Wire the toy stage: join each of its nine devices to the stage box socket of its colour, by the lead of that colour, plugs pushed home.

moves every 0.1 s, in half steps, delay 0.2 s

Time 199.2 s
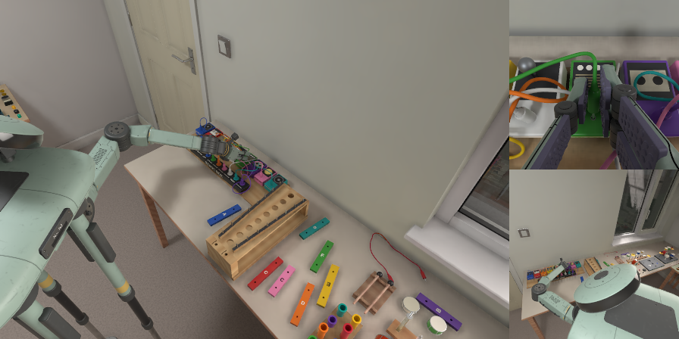C545 R491757536556566549566500425011e367701503

R489510491493498510500
R492514496495500506500
R496518498
R497526500
R497532500
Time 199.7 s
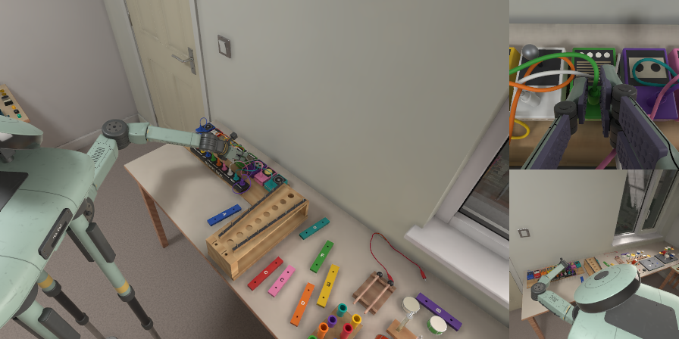C545 R488756534553571546566500425011e367699503

R497538500
R498542501
R498542501
hold
hold
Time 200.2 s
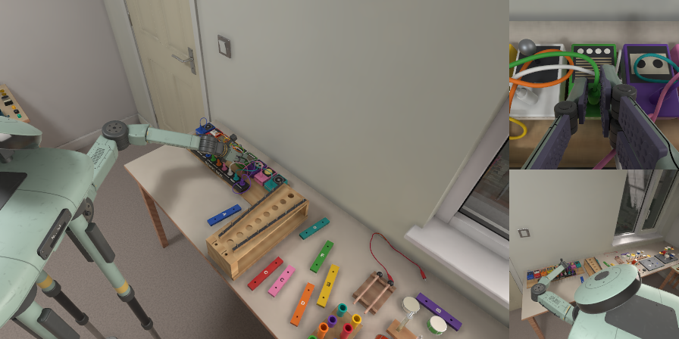C545 R488759534553571547566500425012e367700503

R498522501
R498514501
R500508500
R500502500497500502511
hold
hold
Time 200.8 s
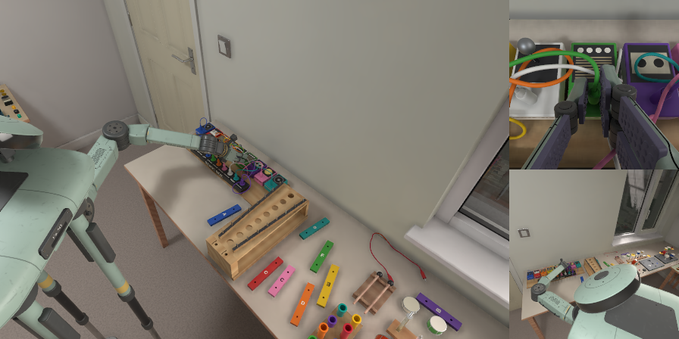C545 R488759534553571546566500425011e367700503

hold
hold
hold
R494482492
R487460482500498503500e490466497
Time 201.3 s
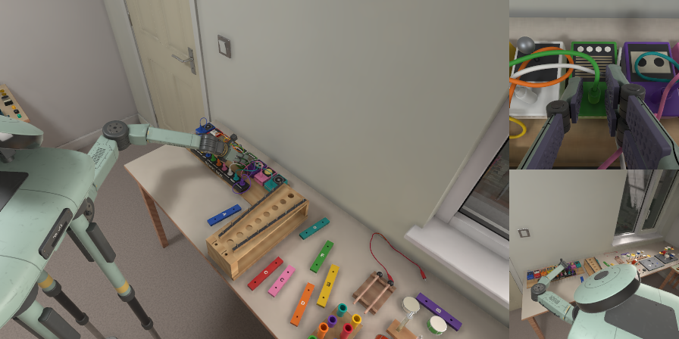C545 R488759534552572545566500425022e367700503

R482436468495488506500e501446492
R483422453488474514500
R495418435475460520500
R508418415466448524500
R514426396460440526500
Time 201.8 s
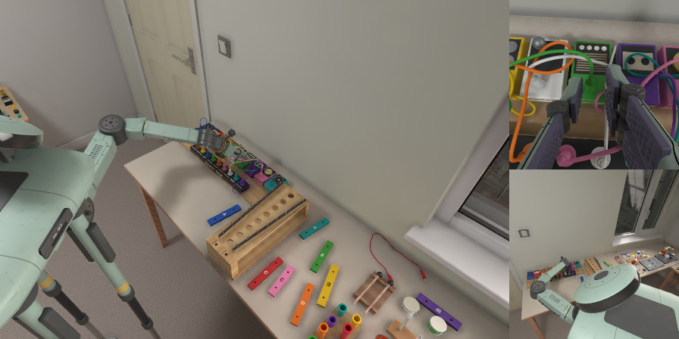C545 R485748528545576547572500431022e367691501

R519438386457438523500
R523450380456438517500
R521460382455440513500
R520470387457446506500
R518480401462454502500
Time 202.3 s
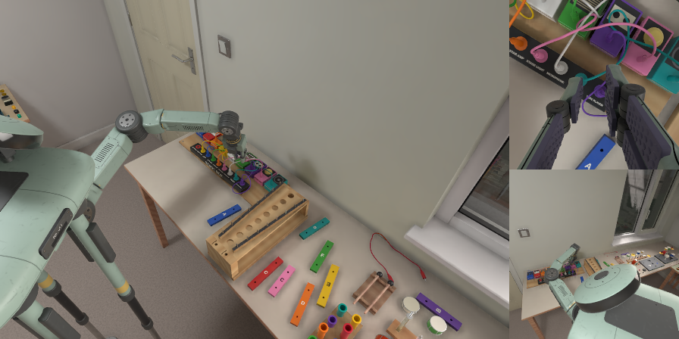C545 R488730502508595529597499475022e393680489

R516488420471464501500
R512494442481476501500
R508498467490488500500
hold
hold
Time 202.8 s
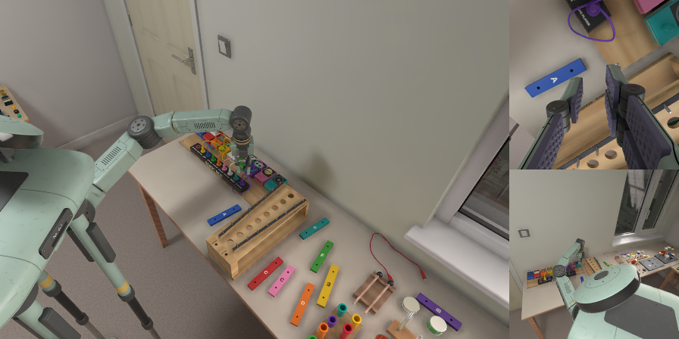C545 R492725478499600501599500512022e404681482

hold
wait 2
B499498500
B496495500
B493491500
B490488500
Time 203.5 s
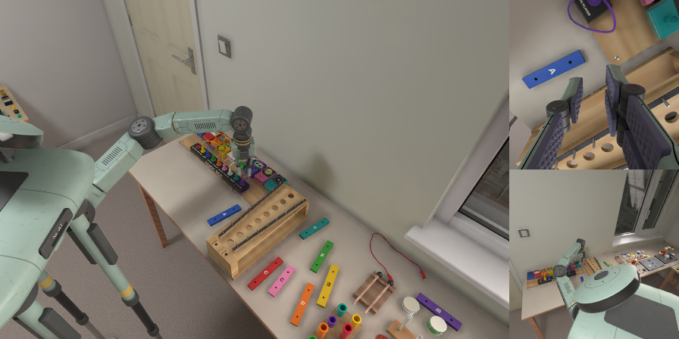C545 R493725477500600500599500514022e405681482

B488485500
B486481500
B483477500
B481474500
B478472500
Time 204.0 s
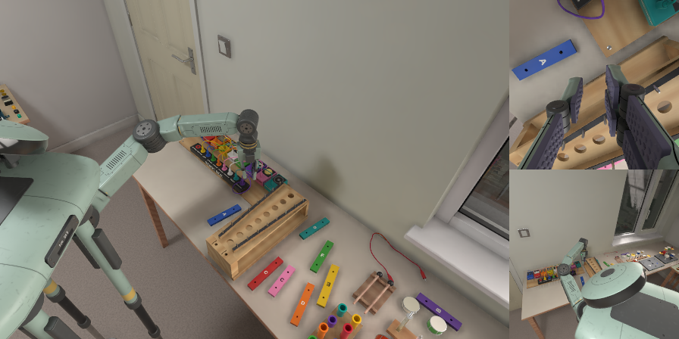C545 R499725471500600500599500514022e411681476

B477470499
B475467499
B473464500
B471462500
B469460500
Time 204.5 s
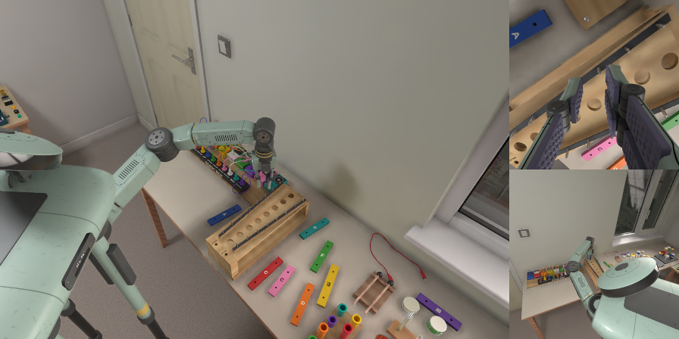C545 R514725458500600500599500514022e426681464

B468458500
B467457500
B466456499
B465455499
B465454500
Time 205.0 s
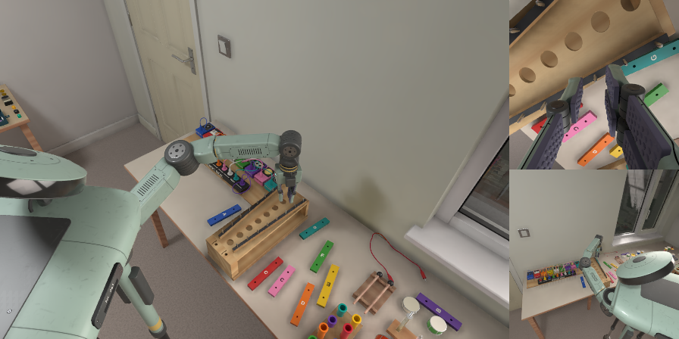C545 R534725440500600500599500514022e445681446

B464453500
B464453500
B464453500
B465453500
B466455499
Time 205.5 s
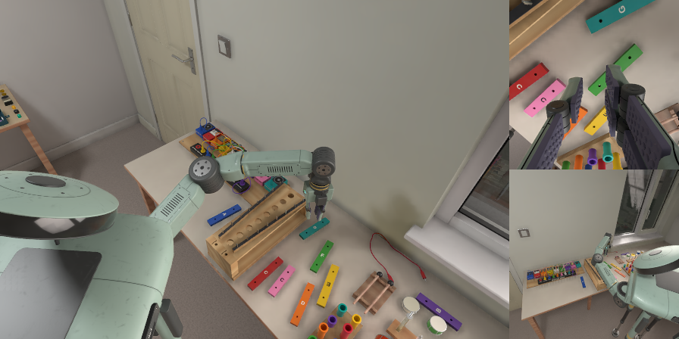C545 R556725420500600500599500514022e468681425

B466456499
B467457500
B468458500
B469459500
B471461500
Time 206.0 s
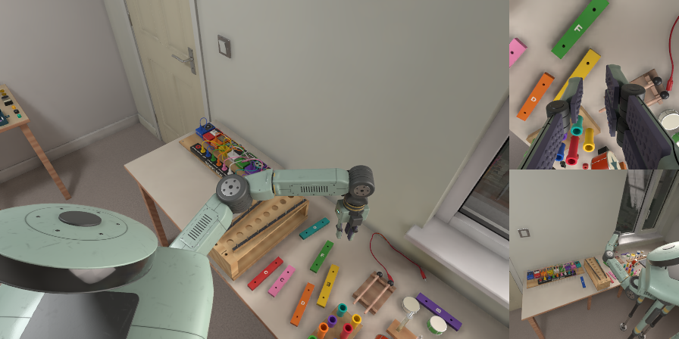C545 R579725399500600500599500514022e490681405

B472464500
B474466500
B477470499
B479472500
B481475500
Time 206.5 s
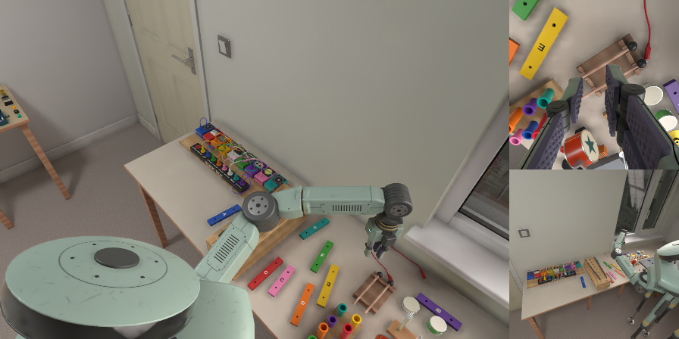C545 R597725383499600500599501514022e509681389

B483478500
B485481500
B488484500
B491488500
B493491500
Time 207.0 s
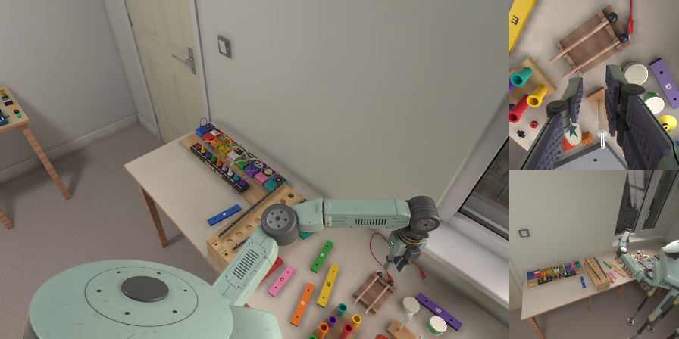C545 R609725372500600500599500514022e521681378

B496495500
hold
hold
R505514511500500500496
R514532520
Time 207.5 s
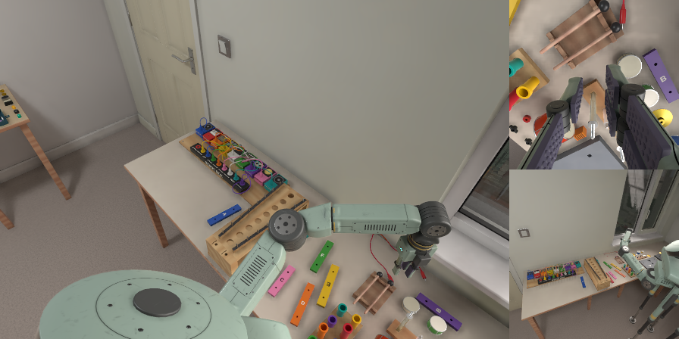C545 R613725368500600500599501514022e525681374

R521552529
R525564539
R530580545
R531590547500498497500
R527588542
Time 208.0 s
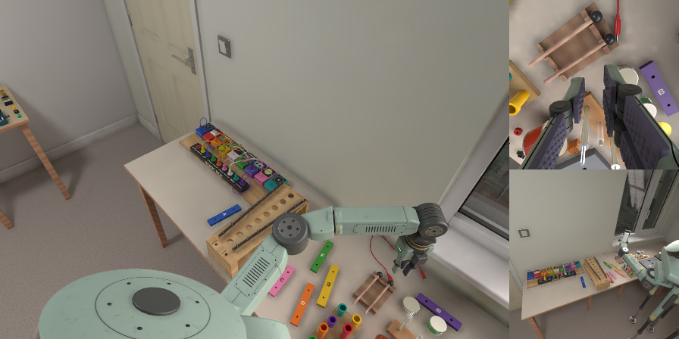C545 R617734374499600500599501514018e528687374

R524578537
R520560528
R514544520
R507524510
hold
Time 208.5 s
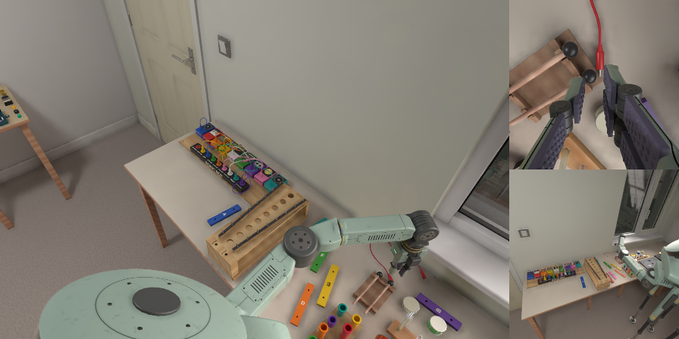C545 R624755385500600499599500514018e535698371

hold
hold
hold
hold
R502498499
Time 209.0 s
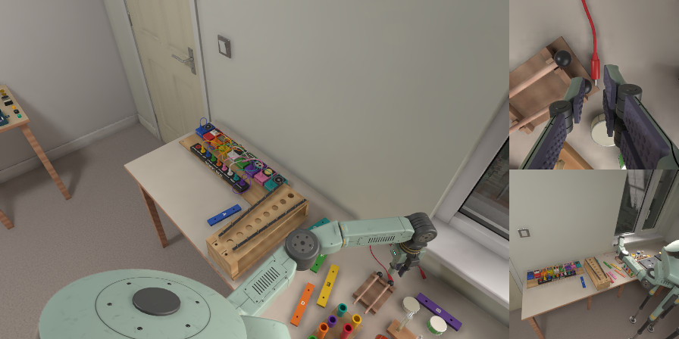C545 R625758386500600500599500514018e535700371

hold
R500498500
hold
hold
R500514510
R498528518500498500500
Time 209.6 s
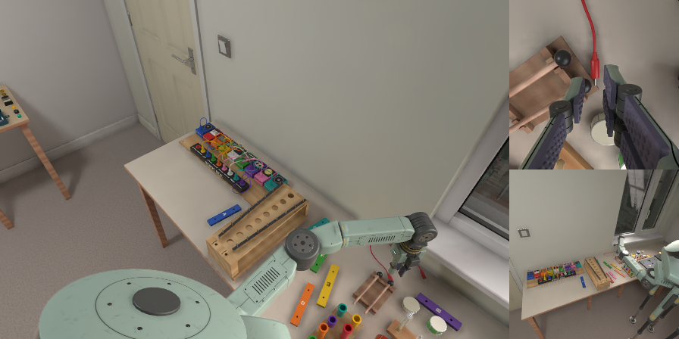C545 R625758386500600500599500514018e535700370

R498542521
R499544516500498500500
R499544508
R501538504
R498530501
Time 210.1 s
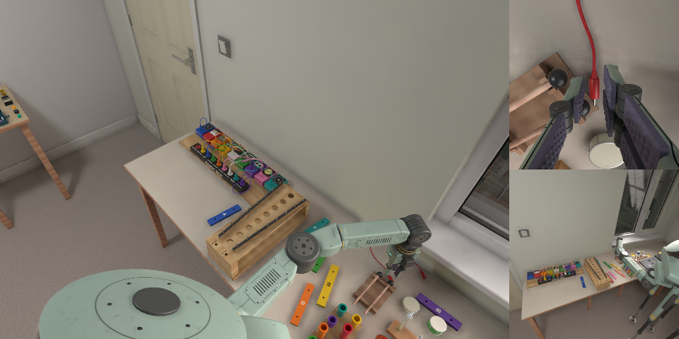C545 R624767390500600500599500516018e536704370

R500522500
R500510500
hold
R500502500500498500489
hold
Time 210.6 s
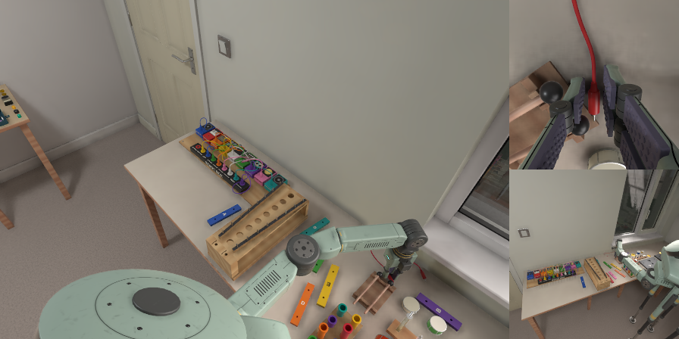C545 R624772390500600500599500516018e536707371

R500502500500500500500
hold
hold
hold
hold
